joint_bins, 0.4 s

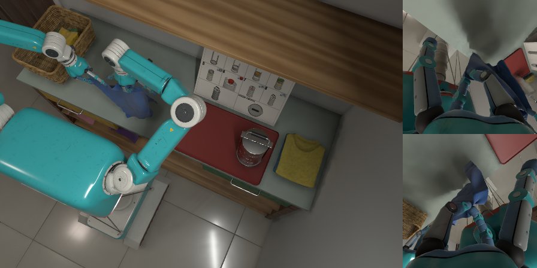R joints 119 54 -74 106 124 -96 -102, 361 -113 322, 1 0 -100, -100 -5 -1, 0, tips 0 -6 122, 95 0 109, 0 7 122, -95 0 109. L joints 142 58 -114 121 -42 50 64, 348 86 255, 3 -29 -96, 100 -2 4, 0, tips 0 2 123, 75 0 122, 0 -4 127, -75 0 122. Torso joints 380. Base. Camera -44 -583 1330, 31 14 -94, 40 -92 0

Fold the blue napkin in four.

127 129 127 134 128 131 135 0 128 128 128 128 128 128 128 128 128 128 128 128 137 120 129 116 134 154 130 0 128 128 129 128 128 128 128 128 128 128 128 128 128 128 128 128
